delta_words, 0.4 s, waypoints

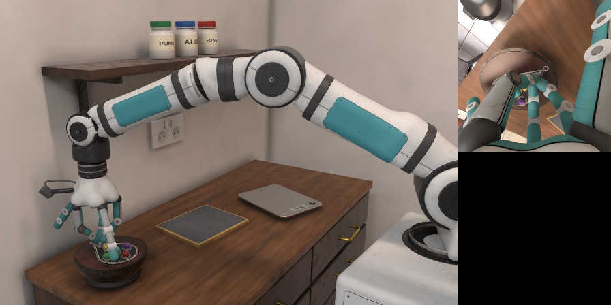R -293 456 895, -1 100 0, 65 1 76, 0, tips 0 -5 143, 108 -35 133, 6 6 146, -7 7 145, -108 -35 134. Base. Camera 540, 0 28 96, 100 1 0

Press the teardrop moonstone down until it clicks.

R right 2 down 6 tipright 1t500500500i494502504m496497498r504497498l501500501 B500500500
